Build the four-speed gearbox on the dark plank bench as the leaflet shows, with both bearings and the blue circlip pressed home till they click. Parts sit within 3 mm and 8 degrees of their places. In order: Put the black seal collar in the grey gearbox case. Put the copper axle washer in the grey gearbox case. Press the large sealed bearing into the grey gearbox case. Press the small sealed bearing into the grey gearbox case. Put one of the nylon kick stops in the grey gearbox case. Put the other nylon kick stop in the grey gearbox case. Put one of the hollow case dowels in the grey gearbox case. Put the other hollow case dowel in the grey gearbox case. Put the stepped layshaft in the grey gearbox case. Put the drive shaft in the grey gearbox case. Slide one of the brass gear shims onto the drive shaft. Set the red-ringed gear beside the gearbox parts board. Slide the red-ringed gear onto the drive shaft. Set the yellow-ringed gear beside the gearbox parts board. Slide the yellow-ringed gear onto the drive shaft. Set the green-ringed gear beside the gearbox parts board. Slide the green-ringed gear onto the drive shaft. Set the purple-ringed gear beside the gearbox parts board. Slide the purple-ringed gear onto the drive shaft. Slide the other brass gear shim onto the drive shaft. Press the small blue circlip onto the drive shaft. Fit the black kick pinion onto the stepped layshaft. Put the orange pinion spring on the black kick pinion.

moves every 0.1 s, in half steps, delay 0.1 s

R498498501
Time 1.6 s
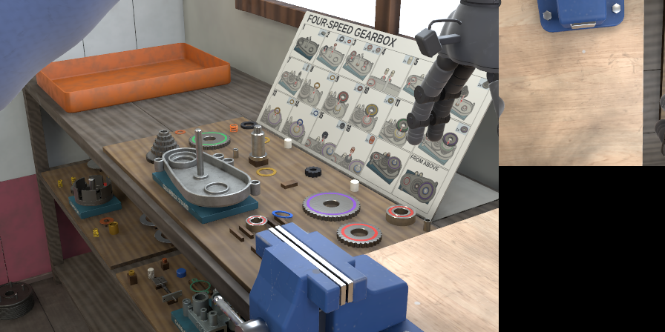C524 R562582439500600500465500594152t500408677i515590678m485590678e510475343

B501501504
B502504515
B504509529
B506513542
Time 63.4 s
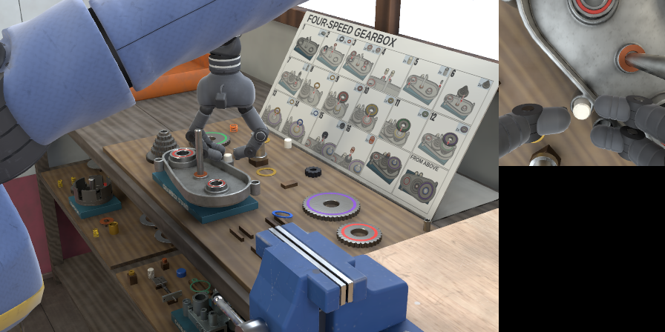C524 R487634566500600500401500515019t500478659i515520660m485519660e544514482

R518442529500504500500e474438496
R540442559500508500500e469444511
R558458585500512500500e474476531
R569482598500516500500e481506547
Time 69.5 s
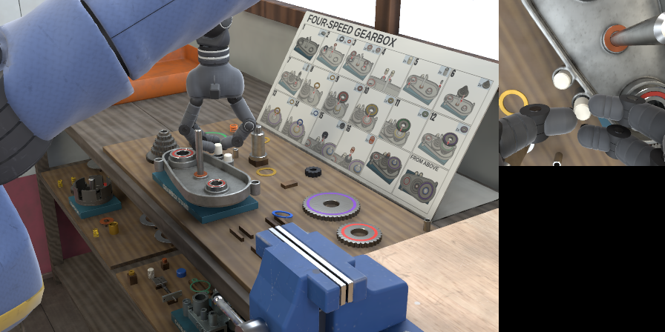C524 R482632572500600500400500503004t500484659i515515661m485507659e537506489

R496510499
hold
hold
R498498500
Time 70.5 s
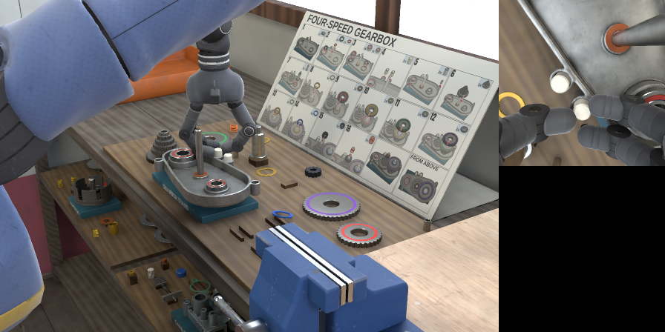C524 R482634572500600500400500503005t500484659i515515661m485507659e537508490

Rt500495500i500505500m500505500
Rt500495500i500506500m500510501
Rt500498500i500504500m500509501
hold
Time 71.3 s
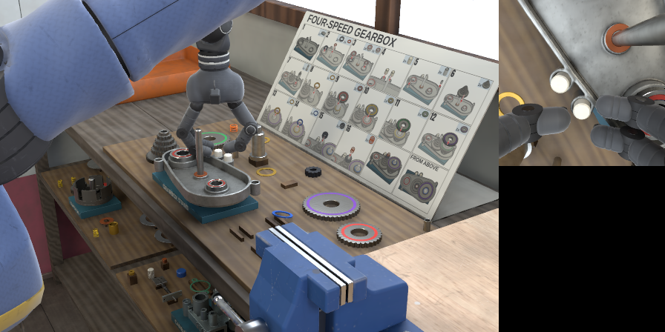C524 R482634572500600500400500503020t500478659i515522660m485519660e537508490

R509452547500470500500e478470513
R518474580500448500500e467482544
R523506596500436500500e465500564
R523528594500436500500e466512566
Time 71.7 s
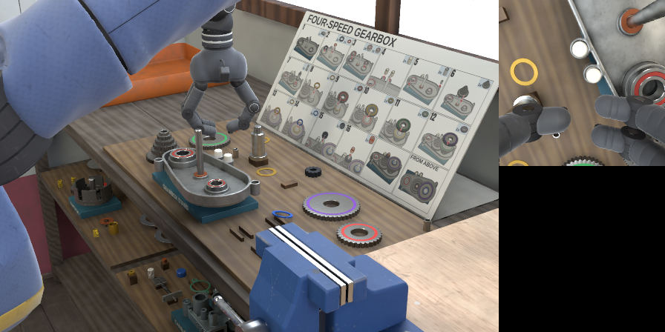C524 R484626582500600500402500482020t500478659i515521660m485520660e533502493

R518548574502444499500e473524562
R512554552502456499500
R506536528502476499500
R500514508502492499500
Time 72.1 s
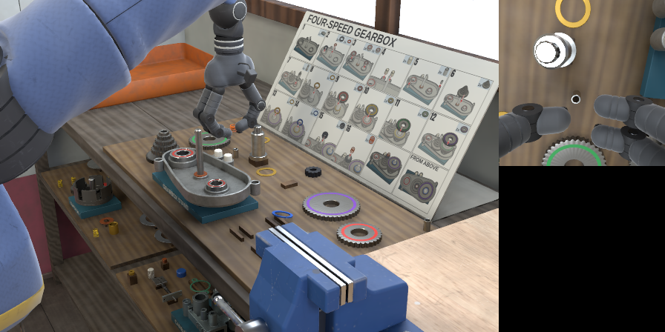C524 R488634598499600499417499444020t500478659i515520660m485520660e526505506

hold
hold
R496516499
R496536499t500502498i500498499m500498499
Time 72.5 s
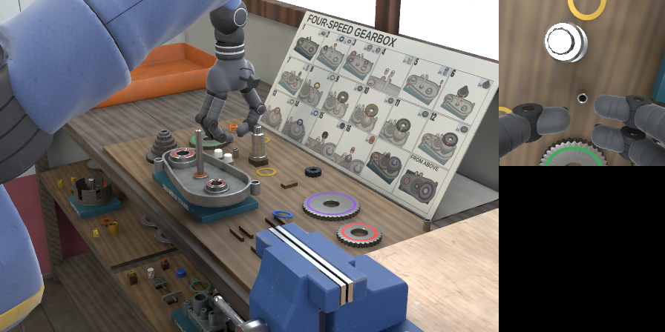C524 R489636599500600500419500441020t500478659i515520660m485520660e526506507

R498544500t500500499i500499500m500499500
R498534500t500502499i500498499
R496518499t500500501i500500501
Ri500500501
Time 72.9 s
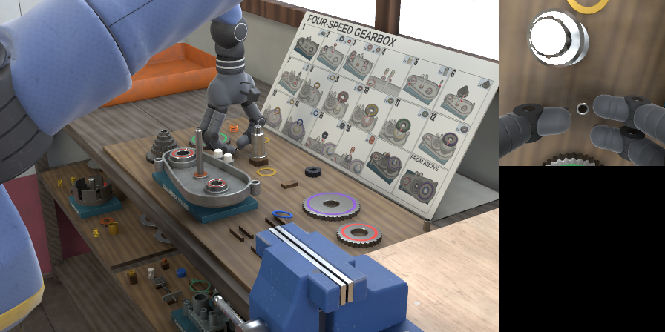C524 R489645599500600500419500441018t500479658i515519660m485519660e527511509

Ri500501500
hold
Rt500504500i500495499m500496500
Rt500505500i500495500m500495500
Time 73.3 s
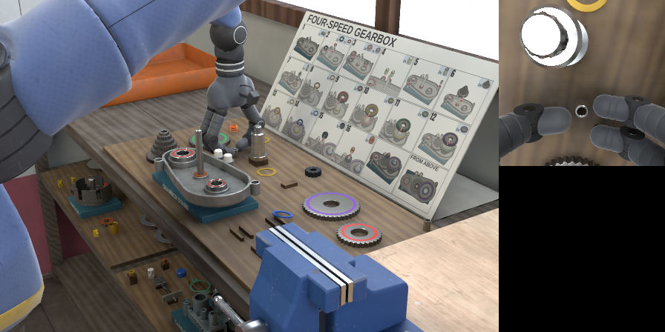C524 R488645599500600500419500441018t500479659i515519660m485519660e527512509

R498498500t500505500m500495500
Rt500504500i500495500m500495500
Rt500503500i500495500m500495500
Rt500503500i500495500m500495500
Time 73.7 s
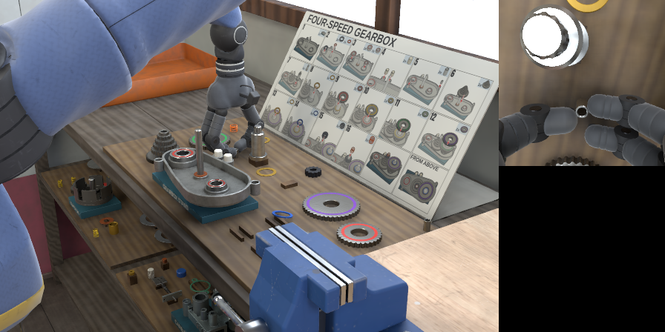C524 R488645599500600500419500441006t500485659i515514660m485513660e527512509

Rt500499500i500501500m500495500
Rt500500499i500499499m500500499
Rt500502498i500497498m500500499
Rt500503498m500500499
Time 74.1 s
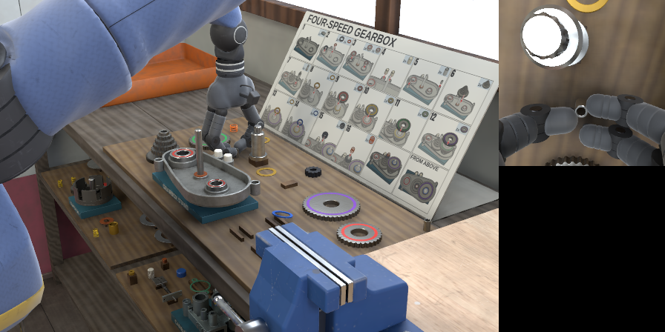C524 R488645599500600500419500441004t500485659i515513660m485509660e527512509

R496494499
R493472494500498500500t500503499
R484446488500494500500e493466484
R457430465500480500500e489448475
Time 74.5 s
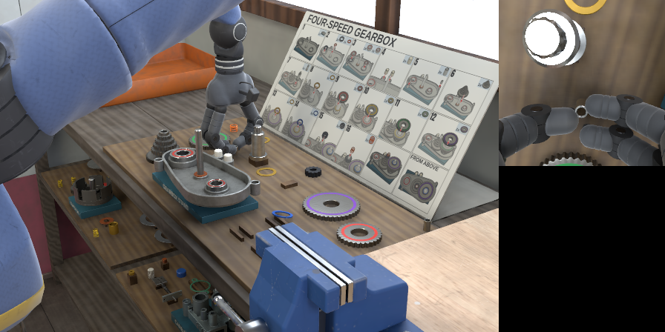C524 R488642598500600500420500440003t500485659i515512660m485509659e527511509

R429430444500466500500i500496499m500499500e488444473
R409444425500454500500e487448474
R398460419498448500500e488456481
R392472415498448501500e484464488
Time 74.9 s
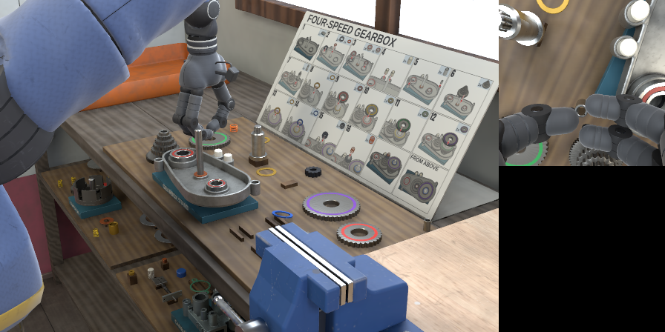C524 R473629586500600501438501421002t500486659i515512661m485508659e525498502

R394478416498450501500e483470494
R408496427498458501500e487484503
R431516445498470501500e491502514
R462520471498484501500
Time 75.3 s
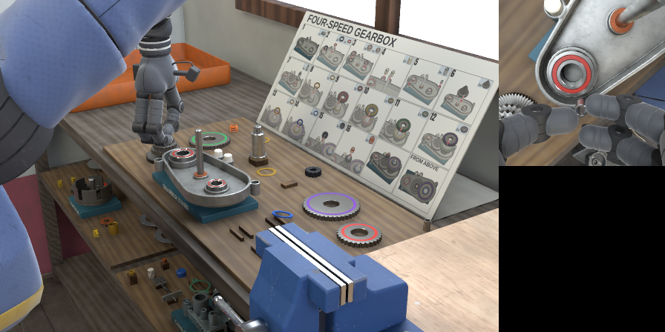C524 R453627570501600501467501406002t500485659i515512661m485508659e521491501

R484514490
hold
hold
hold
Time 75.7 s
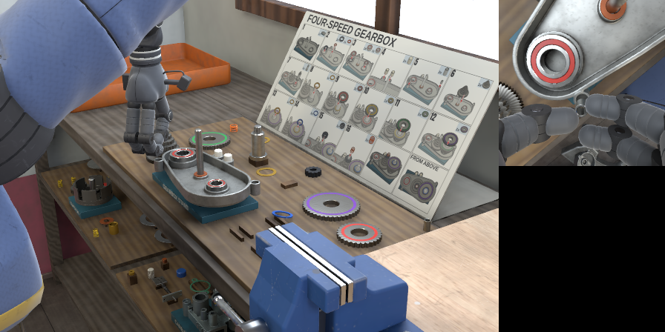C524 R450630567500600500471500404002t500485659i515512661m485508659e520492503

R498506500
R498512500
R498512500
R498510500
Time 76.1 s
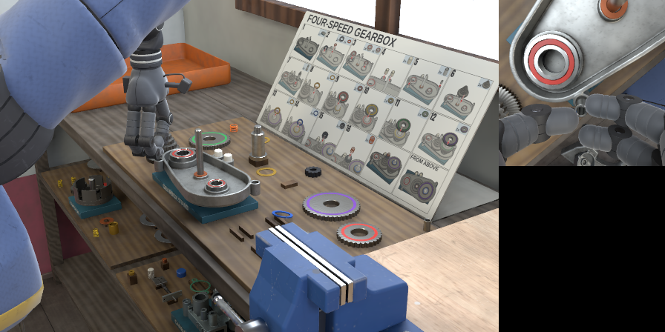C524 R450632567500600500471500404002t500485659i515512661m485508659e521493504

R498510500
R498508500
R498504501
hold
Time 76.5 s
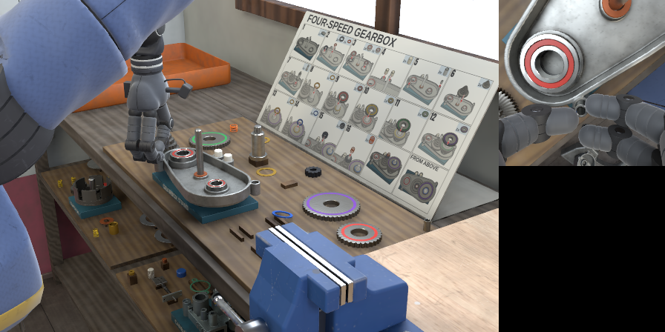C524 R450634567500600500471500404002t500486659i515512661m485508659e521495505

hold
hold
Rt500501499i500498499
Rt500499500i500499500
Rt500498500i500502500m500502500
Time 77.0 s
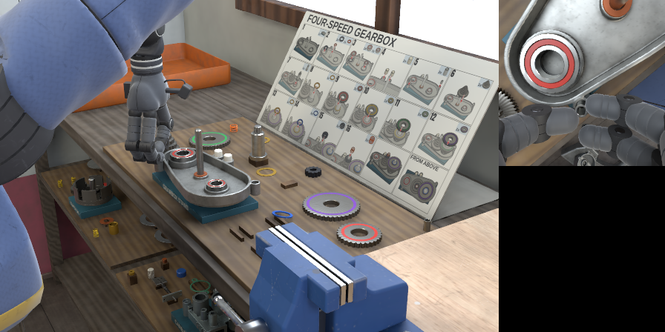C524 R450634567500600500471500404002t500486659i515512661m485508659e521495505

Rt500497500i500503500m500503500
Rt500496500i500505500m500505500
Rt500495500i500506500m500509501
hold
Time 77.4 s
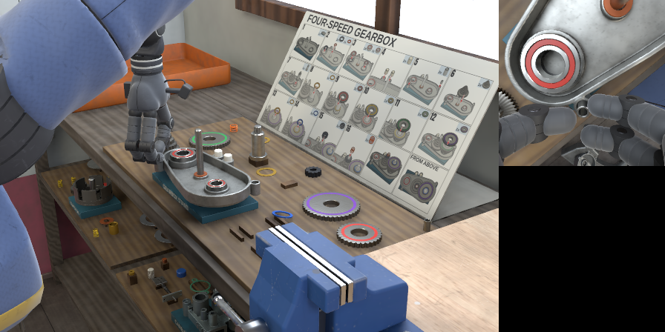C524 R450634567500600500471500404008t500483659i515515661m485511659e521495505

Rt500498500i500502499
R496498499
Rm500501500
R498482500m500501500
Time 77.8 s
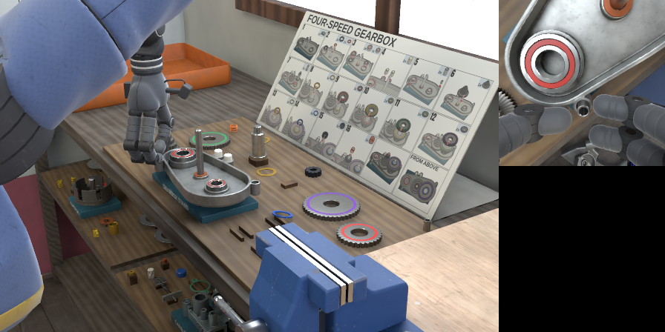C524 R450634567500600500471500404017t500479659i515519660m485518660e521495505

R498452500
R501418496e495452458
R508392494e494436439
R535394483e508444420
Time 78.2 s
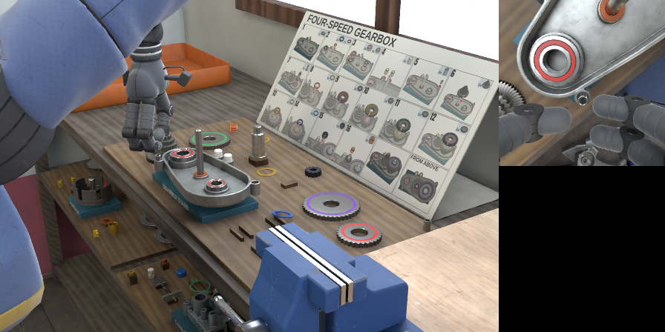C524 R450625567500600500471500404017t500479659i515519660m485519660e520490500

R573418468e533466401
R604456452498502501500e552492391
R617488445498504500500e557512394
R617510445498504500500e556524402
